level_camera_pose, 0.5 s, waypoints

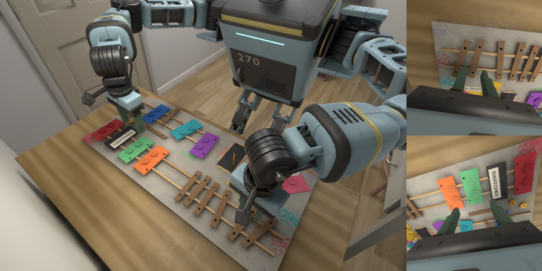R -228 439 481, 1 100 0, -78 0 63, 69. L 105 483 218, -1 100 0, -71 -1 71, 31. Base. Camera 561, -1 72 70, 100 2 0
R443610370501600500422500563069 L526621304499600500429499571031 B500500500

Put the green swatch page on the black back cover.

R441622369500600500422500563069 L526620304499600500429499571031
